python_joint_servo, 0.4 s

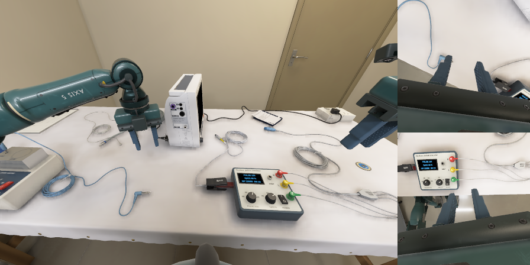R joints 136 71 -98 120 -65 105 41, 344 -299 259, 18 3 -98, 19 -98 0, 30. L joints 98 44 -81 102 -81 102 82, 448 183 148, 0 -1 -100, 38 -93 1, 44. Torso joints 228. Base. Camera 118 4 424, 82 4 -57, 5 -100 0
right.servo_j([2.381, 1.248, -1.712, 2.093, -1.142, 1.834, 0.710])
right.gripper.move(0.030)
left.servo_j([1.710, 0.764, -1.422, 1.788, -1.412, 1.777, 1.438])
left.gripper.move(0.044)
torso.move(0.228)
base.move(0.000, 0.000, 0.000)

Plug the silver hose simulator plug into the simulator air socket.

right.servo_j([2.383, 1.248, -1.711, 2.093, -1.140, 1.835, 0.709])
left.servo_j([1.731, 0.882, -1.453, 1.732, -1.449, 1.786, 1.793])
